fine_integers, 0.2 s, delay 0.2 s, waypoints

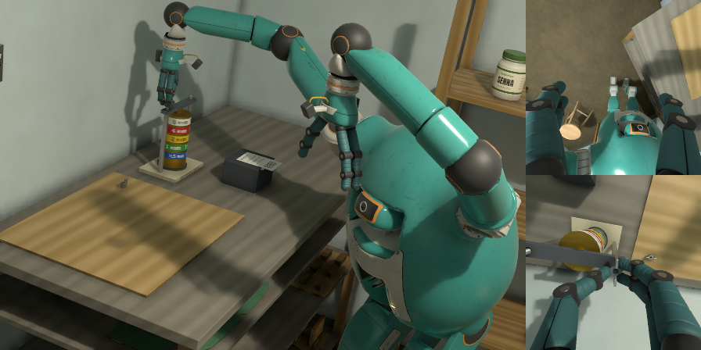R 309 -715 1031, -1 0 -100, 70 72 0, 7, tips 0 -12 145, 12 13 146, -12 11 146. L 423 121 1205, 0 0 -100, 0 -100 0, 126, tips 0 75 145, 12 -74 147, -12 -74 147. Base. Camera 1378 1222 1774, -55 -74 -39, -83 53 15
30893,-71454,103084,-11806,-29047,-25,683,0,-1194,14483,1151,1278,14639,-1151,1119,14629,42300,12072,120461,31401,6,20,12610,0,7514,14544,1151,-7404,14656,-1151,-7404,14655,0,0,0

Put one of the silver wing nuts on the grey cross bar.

30893,-71454,102284,-11904,-29003,-41,0,0,-107,13998,1151,351,14306,-1152,282,14317,42346,12045,120407,31408,27,11,12610,0,7514,14544,1152,-7404,14656,-1151,-7404,14655,53,40,1
